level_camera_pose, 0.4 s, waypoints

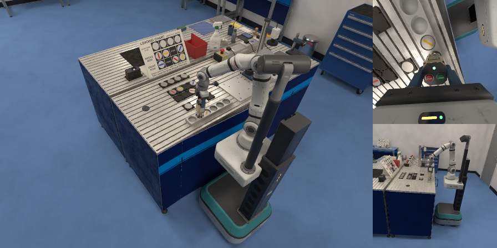R 132 1031 1183, 0 100 -1, 30 -1 -95, 54. Base. Camera 2071, 2 72 69, 100 -3 0
R533758546500600499530499405054 B500500500

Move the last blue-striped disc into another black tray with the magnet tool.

R529746551499600500518500402044
